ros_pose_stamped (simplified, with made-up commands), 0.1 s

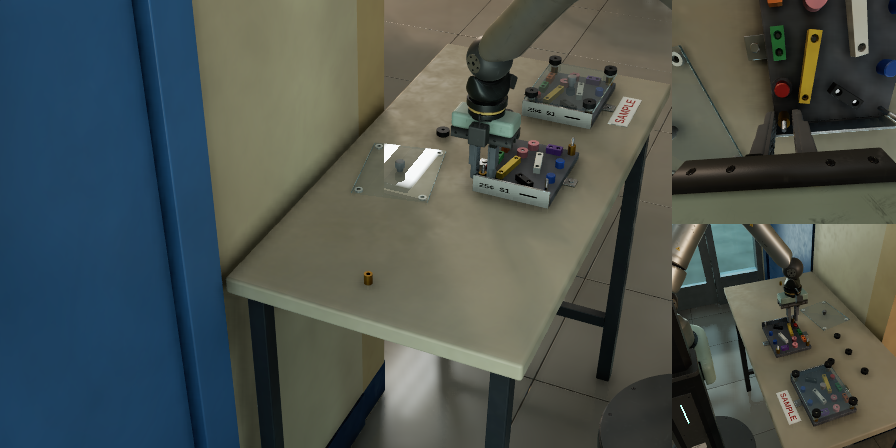R 121 -459 832, 0 0 -100, 1 100 0, 19. Camera 1689 48 1849, -73 -38 -57, -44 90 -3
pose: {position: {x: 0.1209, y: -0.4593, z: 0.8319}, orientation: {x: 0.005, y: 1.000, z: 0.001, w: 0.002}}
gripper: {position: 0.0187}

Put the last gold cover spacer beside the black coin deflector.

pose: {position: {x: 0.1216, y: -0.4598, z: 0.8643}, orientation: {x: 0.005, y: 1.000, z: 0.000, w: 0.002}}
